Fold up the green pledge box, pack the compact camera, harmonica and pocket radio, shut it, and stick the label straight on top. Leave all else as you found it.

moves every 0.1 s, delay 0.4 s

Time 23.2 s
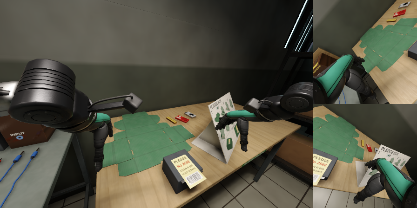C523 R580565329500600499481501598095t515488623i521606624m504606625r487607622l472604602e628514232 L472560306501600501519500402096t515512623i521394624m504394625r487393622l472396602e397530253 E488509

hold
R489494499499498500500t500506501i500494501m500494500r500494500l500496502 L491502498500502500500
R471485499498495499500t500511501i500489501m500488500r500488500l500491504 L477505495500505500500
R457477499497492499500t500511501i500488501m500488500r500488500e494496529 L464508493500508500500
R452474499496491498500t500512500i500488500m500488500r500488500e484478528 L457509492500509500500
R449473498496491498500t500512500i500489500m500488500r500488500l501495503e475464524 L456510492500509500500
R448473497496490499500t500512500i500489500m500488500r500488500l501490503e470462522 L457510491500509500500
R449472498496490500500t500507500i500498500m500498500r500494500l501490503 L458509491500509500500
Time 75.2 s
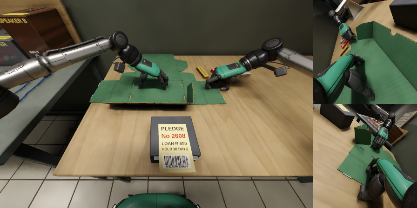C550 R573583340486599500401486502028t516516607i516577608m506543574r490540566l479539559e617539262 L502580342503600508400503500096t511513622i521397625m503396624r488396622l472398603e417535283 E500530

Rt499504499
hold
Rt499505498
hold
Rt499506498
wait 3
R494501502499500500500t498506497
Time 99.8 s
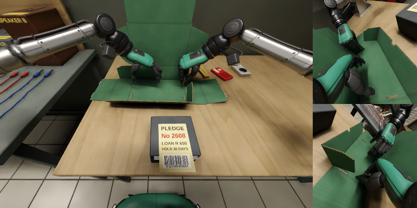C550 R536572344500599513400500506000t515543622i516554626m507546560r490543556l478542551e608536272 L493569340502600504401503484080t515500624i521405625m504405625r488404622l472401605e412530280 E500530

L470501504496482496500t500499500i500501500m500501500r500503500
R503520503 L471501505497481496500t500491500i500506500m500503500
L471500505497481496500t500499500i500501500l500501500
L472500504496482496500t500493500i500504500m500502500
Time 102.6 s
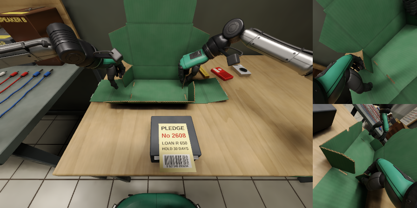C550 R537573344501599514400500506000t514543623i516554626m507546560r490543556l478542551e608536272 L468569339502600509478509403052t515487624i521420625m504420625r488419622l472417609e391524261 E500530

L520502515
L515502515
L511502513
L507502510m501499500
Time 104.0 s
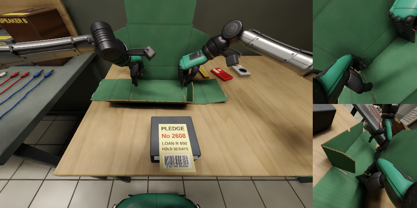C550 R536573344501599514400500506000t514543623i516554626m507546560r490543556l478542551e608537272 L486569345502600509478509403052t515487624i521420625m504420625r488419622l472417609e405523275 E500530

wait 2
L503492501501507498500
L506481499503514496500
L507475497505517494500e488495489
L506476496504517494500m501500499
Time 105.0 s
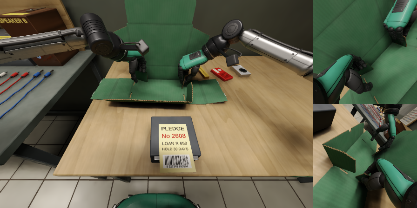C550 R536573344501599514400500506000t514543623i516554626m507546560r490543556l478542551e608536272 L489563344509599512463515408052t515487624i521420625m503419626r488419622l472417609e402522272 E500530

L488498480504518494500
L487499480504518494500
L486499479503517494500
L485500480503517494500
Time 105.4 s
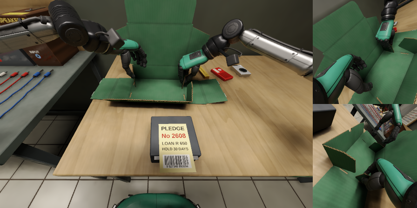C550 R536573344501599514400500506000t514543623i516554626m507546560r490543556l478542551e608536272 L488554338520597515443525421052t515487624i521420625m504419625r488419622l472417609e394523264 E500530

L484502480503517494500
L484503481504518494500
L483504481504518494500
L483504482503518494500
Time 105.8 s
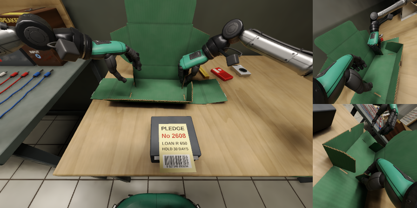C550 R536573344501599514400500506000t514543623i516554626m507546560r490543556l478542551e608536272 L482552328532593516428535440052t515487624i521420625m504420625r488419622l472417609e386528253 E500530

L482504482503517494500
L482505481503518494500
L483507481503518494500
L485511483503517494500
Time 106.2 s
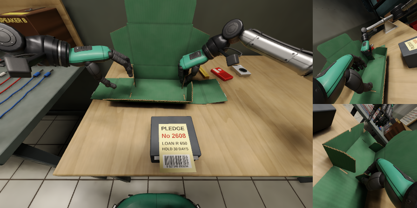C550 R536573344501599514400500506000t514543623i516554626m507546560r490543556l478542551e608536272 L476552318544589513419545462052t515487624i521420625m504420625r488419622l472417609e381532243 E500530

L490523487502511496500
L496535492500505499500
L500537496
L502529502
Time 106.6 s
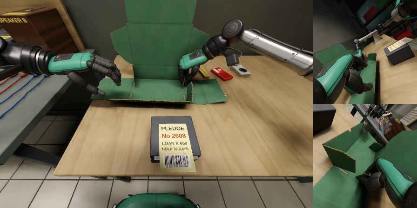C550 R536573344501599514400500506000t514543623i516554626m507546560r490543556l478542551e608536272 L468553309554584506417554486052t515487624i521420625m504420625r488419622l472417609e379534236 E500530

L501514517e504502515
L498501531e507503524
L498493533
L500492527
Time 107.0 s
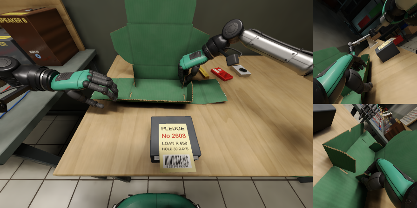C550 R536573344501599514400500506000t514543623i516554626m507546560r490543556l478542551e608536272 L466564304557582503418557496052t515487624i521420625m504420625r488419622l472417609e378535233 E500530

L504490524
L509490524
L515492524
L519494521500500500500t499499500
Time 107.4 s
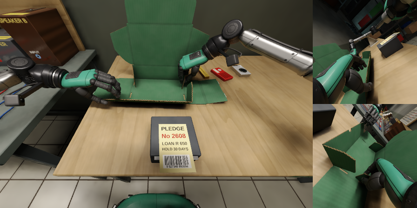C550 R536573344501599514400500506000t514543623i516554626m507546560r490543556l478542551e608536272 L465566313557582502418557496052t515487624i521420625m504420625r488419622l472417609e381537241 E500530

L514497513
Lt499497500
Lt499497500
Lt499496500
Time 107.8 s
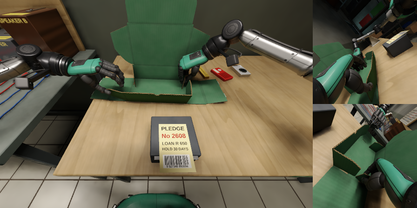C550 R537573344501599514400500506000t514543623i516554626m507546560r490543556l478542551e608537272 L469561322557582502418557496053t516488624i521420625m504420625r488419622l472417609e385538250 E500530

L503502504
L512502509
L523503514t499496500
L529507513
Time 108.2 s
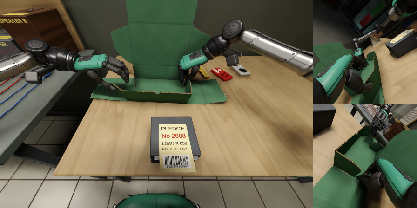C550 R537573344500599514400500506000t514543623i516554626m507546560r490543556l478542551e608537272 L472560325557582502418557496053t515488624i521420625m504420625r488419622l472417609e386538253 E500530

L531511509
L528514504
L526515500
L522515496t501499500
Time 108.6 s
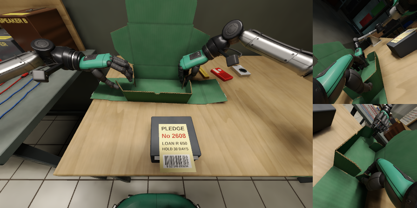C550 R537573344500599513400500506000t514543623i516554626m507546560r490543556l478542551e608537272 L476560327557582502418557496052t514487624i521420625m504420625r488419622l472417609e389539257 E500530

L518515493
L513514491
L509512490t501500500
L506510491t502501500
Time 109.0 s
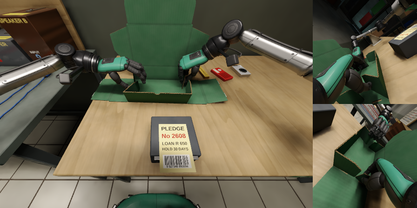C550 R536573344501599514400500506000t514542623i516553626m507546560r490543556l478542551e608536272 L488565328557582502418557496050t514485624i521420625m504420625r488419622l472417609e393542262 E500530

L504509494
L503507496
L502506497t503503500
L502505499t504503501
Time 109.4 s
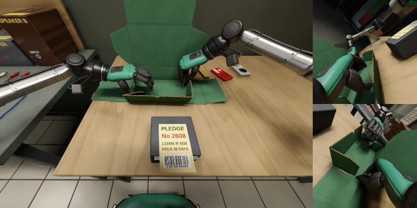C550 R536573344501599514400500506000t514542623i516553626m507546560r490543556l478542551e608536272 L494569323557582502418557496050t514485624i521420625m504420625r488419622l472417609e393544261 E500530

Lt505504501
Lt506505501
Lt507505501
Lt507506501
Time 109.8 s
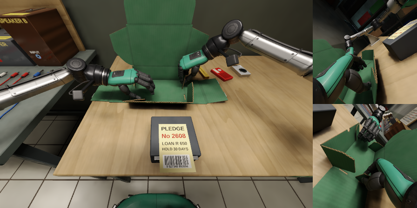C550 R537573344501599514400500506000t514542623i516553626m507546560r490543556l478542551e608536272 L494571320557582503418557496049t512484624i521420625m504420625r488419622l472417609e392544260 E500530

Lt507506501
Lt507507500
L501498504498501501500
L499484510497501502500t507507500
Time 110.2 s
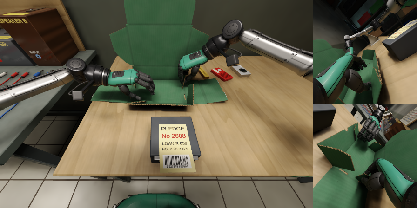C550 R537573344501599514400500506000t514542623i516553626m507546560r490543556l478542551e608537272 L494571320557582503418557496049t513484624i521420625m504420625r488419622l472417609e392544260 E500530

L498470516497502503500e506483512
L497462518497502504500t502502500
L492464519497502505500t498499500
L483471518497502505500t495496500
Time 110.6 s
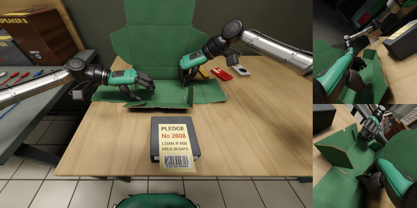C550 R536573344501599514400500506000t514542623i516553626m507546560r490543556l478542551e608536272 L495570320556583502417556497051t516486624i521420625m504420625r488419622l472417609e392544260 E500530

L477480516497502504500
L475490513497501503500t497497500
L480497509498501503500
L489501506
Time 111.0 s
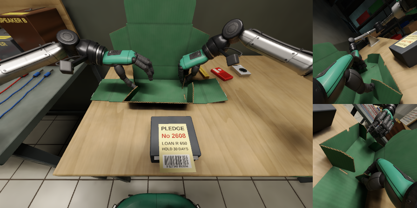C550 R536573344501599514400500506000t514542623i516553626m507546560r490543556l478542551e608536272 L492556326551586497414551497056t520491624i521420625m504420625r488419622l472417609e395537266 E500530

hold
L501503503499500500500
L501502503
hold
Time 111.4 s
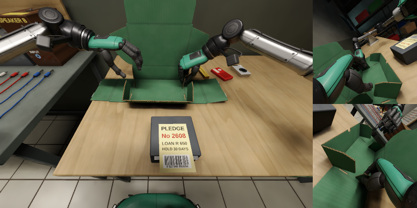C550 R537573344501599514400500506000t514542623i516553626m507546560r490543556l478542551e608536272 L482550330547588494412547497052t515488624i521420625m504420625r488419622l472417609e396534267 E500530

Lt503498500i500497500m500499500
Lt527484499i501484499m500490502r500497500l500499500
Lt549462488i503463492m500467501r499480500l498492498
Lt549441470i505449479m500446491r497458492l494482494
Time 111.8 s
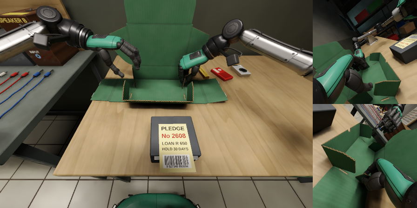C550 R536573344501599514400500506000t514542623i516553626m507546560r490543556l478542551e608536272 L482550330547588493412547497052t515487624i521420625m504420625r488419622l472417609e396534267 E500530

Lt522432457i504456474m500446480r496452484l491472487
Lt493444460i502477483m500467482r497464482l491470480
Lt484468477i501492492m500486489r498481487l494480484
Lt489488492i501496496m500491491r499490491
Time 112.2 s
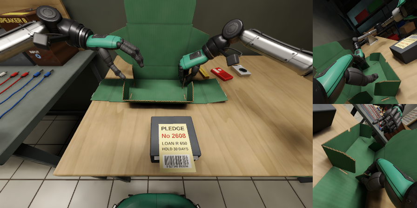C550 R537573344501599514400500506000t514542623i516553626m507546560r490543556l478542551e608536272 L482550330547588493412546497054t555464620i523393622m504397628r487406622l471412608e396534267 E500530

Lt493496498r499493493l499496495
L501509501t496498500
L502523498500499500500e495504495
L502534496t499499500e493507492
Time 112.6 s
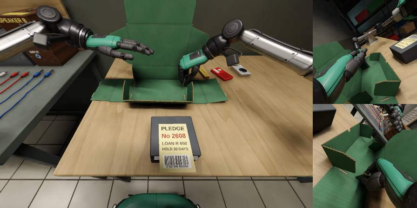C550 R537573344501599514400500506000t514542623i516553626m507546560r490543556l478542551e608536272 L482550330547588493412546497028t560399575i526360600m504353608r483361603l461380588e396534267 E500530

L503538495500499500500
L503537495499499500500
L503534498t497499500
L503528501499499500500t496499500
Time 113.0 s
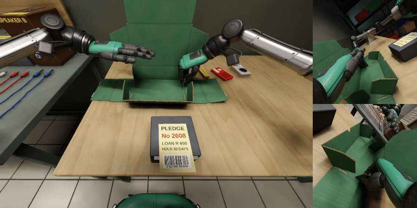C550 R536573344501599514400500506000t514542623i516553626m507546560r490543556l478542551e608536272 L482555329547588494412546497029t556396575i527357597m504347602r483355598l460377585e395535266 E500530

L502522505498499500500t498499500
L502518508497500500500t502501500
L503516513494500500500
L503514514491500500500e513502514
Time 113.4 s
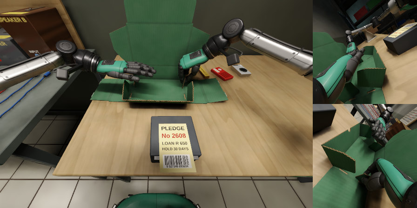C550 R537573344501599514400500506000t514542623i516553626m507546560r490543556l478542551e608536272 L483569327547588494412547495029t554396575i527357597m504347602r483355598l460377585e393540263 E500530

L503514513491500501500t502500500
L502514511493500501500
L502515509496500500500
L501513507498500500500
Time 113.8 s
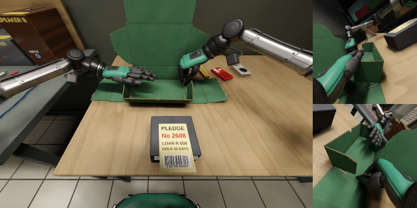C550 R537573344501599514400500506000t514542623i516553626m507546560r490543556l478542551e608536272 L484575330547587489412547492029t554396575i527357597m504347602r482355598l460377585e396543265 E500530

L501511504499500500500
hold
Lt502501500
Lt501500500
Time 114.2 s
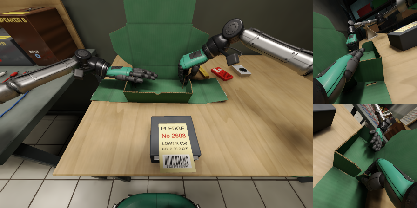C550 R536573344501599514400500506000t514542623i516553626m507546560r490543556l478542551e608536272 L484578333547586481412545488029t556396574i527357597m504347602r482355598l460377585e401543270 E500530

L501510501t502501500
L501515503
L502518504
L502519504t503501500l500500501
L502520504t500501500
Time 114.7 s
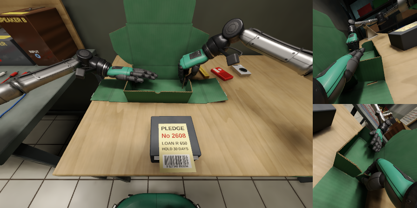C550 R536573344501599514400500506000t514542623i516553626m507546560r490543556l478542551e608536272 L485578334546586480411545487029t556396574i527357597m504347602r482355598l460377585e402543271 E500530

L501520504t501502500
R502520502 L500521503t503502500
Lt504502500l499500500
L499520501t507503500
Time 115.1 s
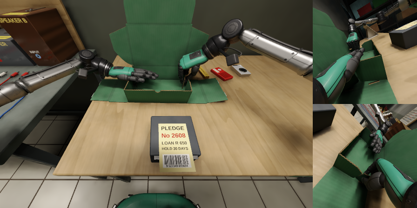C550 R536573344501599514400500506000t514543623i516553626m507546560r490543556l478542551e607537272 L485579336546586480411545488029t555395574i527357597m504347602r482355598l460376585e404544273 E500530

hold
Lt506503501
hold
Lt507503501
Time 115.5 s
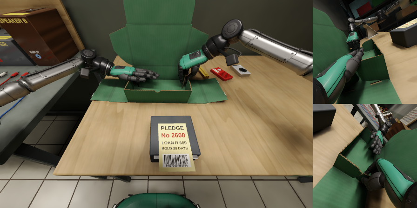C550 R536573345500599514400500506000t514542623i516553626m507546560r490543556l478542551e607537273 L486579337545587482411544489028t551395574i527357597m504347602r482355598l460377585e405544274 E500530

Lt506502501l500501499
Lt506502501
R502519502t504523489i506473487m500500502 Ll500500499
R500518503496501500500t500502499i500497499m500500501 L498520500l500499498
R498516503t500499500i500501500 Lt503501500l500499497
R496514503497500500500t500499500i500502500m500500501 Ll499498496
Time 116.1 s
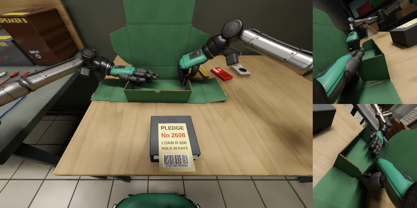C550 R536573344500599514400500506000t514542623i516553626m507546560r490543556l478542551e607537273 L486579337545587482411544489030t555397574i527357597m504347602r482355598l460377585e405544274 E500530

R494511504t500500499i499503500 Ll499497495
R492508504t501500499i500504500 Ll499497494
R492500505498500501500t501495500i499508500m500499505r500498503l500500502 Lt503501500l499496493
R494485505496499503500t502487501i499513500m499498511r500498506l501498505 L498520499l499496492
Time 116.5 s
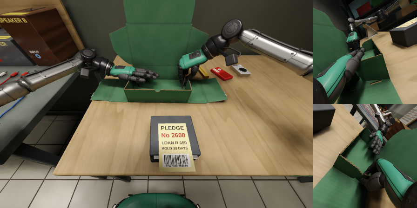C550 R536573344500599513400499507000t514539623i516554626m507546559r490543556l478542551e607537273 L486579337545587482411544489030t557397575i527357597m504347602r482355598l461379587e404544274 E500530

R498471505494498505500t502481501i499516500m499497512r500499505l501497504 Lt503501500l499497493
R504463504493497507500t501484501i500515500m499500506r500500503l501498504e493487505 Lt503502500l499497493
R514469501493497508500t500492500m500500503r500500502l500500503 Ll499497493
R525484498493497507500m500500502r500500502 Lt502501500l499497493
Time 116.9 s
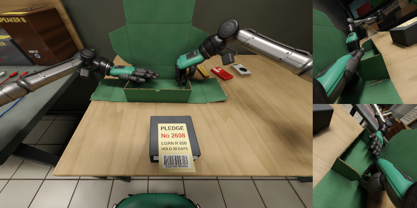C550 R533573344500599512400499506001t514535623i516558626m507546560r490542556l478542551e605536273 L486579337546587483411544490030t557397574i527357597m504347602r482355598l460376585e404544273 E500530

R526499497495498505500m500500503r500500502l500500502 Lt500499500l499497493
R515503499r500500502 L498520499t499500500l499498494
Rr500500502 L498521498t502501500l499499495
R498502502499500499500m500500501r500500502l500500501 Lt503501500
